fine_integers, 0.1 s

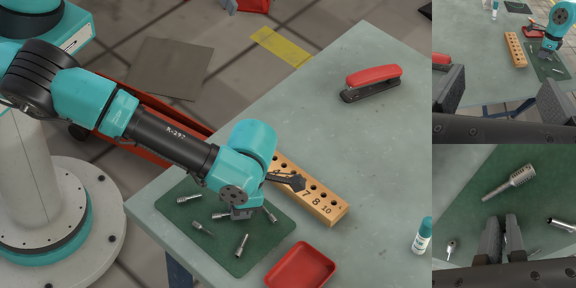R 783 -48 17, -5 -6 -100, 71 -70 1, 10. L 594 278 230, 84 -42 -33, -44 -90 3, 94. Camera 1200 -716 1190, -36 51 -78, 82 57 0
78318,-4808,1657,28614,12000,-1143,960,59444,27845,22962,22992,-5079,16155,9400

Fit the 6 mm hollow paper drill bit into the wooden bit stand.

78353,-4848,1560,28594,11977,-1157,33,59454,27842,22958,22992,-5080,16154,9400
